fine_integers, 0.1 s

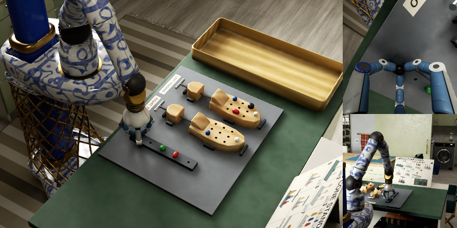R 402 -121 26, 1 2 -100, 98 17 1, 20, tips 0 -17 133, 16 9 133, -15 9 133. Base. Camera 1097 -1032 1357, -36 58 -73, 84 54 1
40209,-12102,2594,-20173,-24013,-354,1956,0,-1739,13279,1562,931,13314,-1543,881,13286,0,0,0

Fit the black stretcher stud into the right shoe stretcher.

40218,-12092,2518,-20169,-24010,-361,381,0,-1592,13124,1197,672,13048,-1226,745,13084,-6,-21,-1
